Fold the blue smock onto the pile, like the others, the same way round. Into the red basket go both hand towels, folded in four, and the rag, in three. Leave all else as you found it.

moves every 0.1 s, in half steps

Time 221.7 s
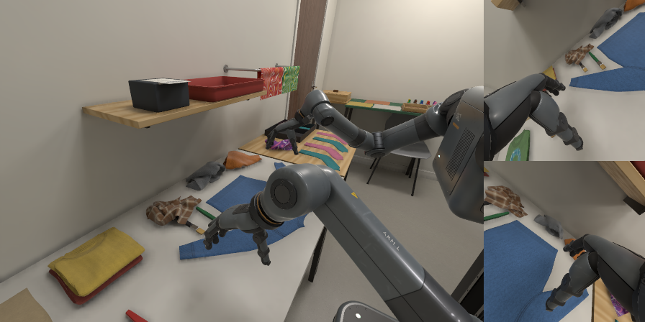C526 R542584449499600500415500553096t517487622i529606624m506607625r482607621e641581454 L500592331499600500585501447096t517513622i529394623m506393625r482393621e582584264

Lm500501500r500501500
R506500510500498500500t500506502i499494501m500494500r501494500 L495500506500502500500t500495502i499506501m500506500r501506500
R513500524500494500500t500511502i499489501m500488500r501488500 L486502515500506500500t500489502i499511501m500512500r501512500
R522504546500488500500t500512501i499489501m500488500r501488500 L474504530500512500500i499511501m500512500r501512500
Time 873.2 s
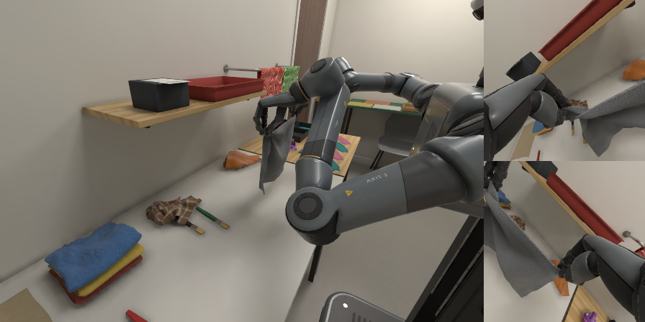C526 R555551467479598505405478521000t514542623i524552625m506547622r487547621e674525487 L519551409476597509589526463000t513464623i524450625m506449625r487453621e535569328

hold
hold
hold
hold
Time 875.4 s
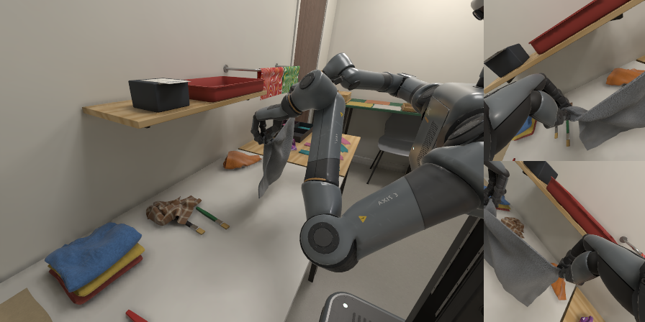C526 R553546465477597508405476518000t514542623i524552625m506547622r487547621e671525487 L519559410491596527587521456000t513464623i524450625m506449625r487453621e543579319

R492482494505498503500 L503532508518516486500
R492482494 L503532508519514485500
R492482494503498504500 L504532511519514485500
R492482494504498504500 L505532513518514486500
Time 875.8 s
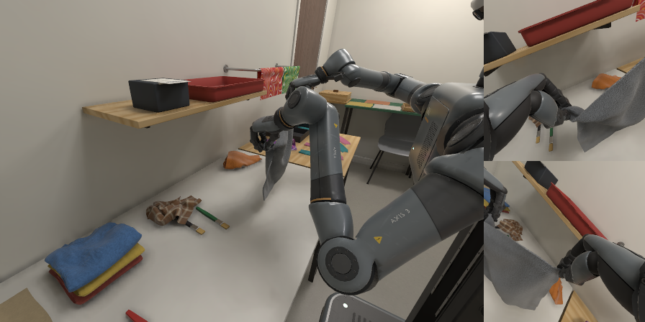C526 R551543464475596511405473516000t514542623i524552625m506547622r487547621e669526488 L520566413505592539584518448000t513464623i524449625m506449625r487453621e550586314

R492482494505498503500 L505530513518514486500
R492482494504500502500 L505530513517514484500
R492482494504500502500 L505532513516512481500
R492482494505498503500 L506532519515510478500
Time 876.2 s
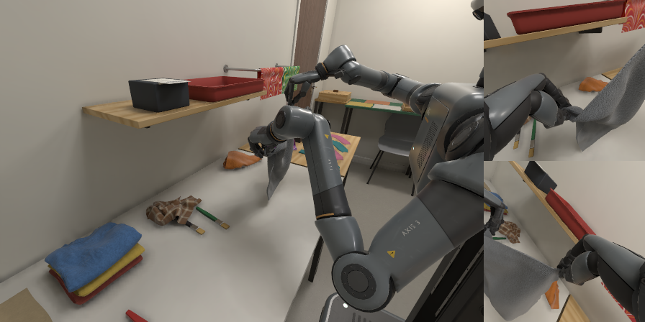C526 R549539463473595514405471515000t514542623i524552625m506547622r487547621e665526489 L521572416520585549580515442000t513464623i524449625m506449625r487453621e557591311

R492482494 L509530522513510478500
R492482494504498502500 L512530526513510478500
R493482492505498503500 L513530529513510478500
R493480492504498504500 L514530529512510479500
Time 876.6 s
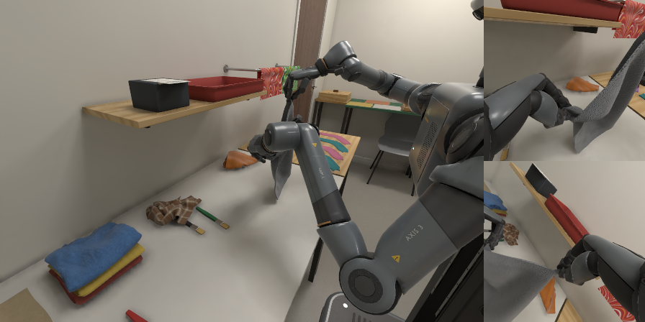C526 R547535461471594517406469512000t514542623i524552625m506547622r487547621e662527489 L524578422537575555577507437000t513464623i524450625m506449625r487453621e561595313

R492482494503498504500 L518530531512508479500
R492482494504498502500 L519530534512508479500
R494482495504498502500 L518528536512510479500
R494484495504500502500 L514522529511508483500
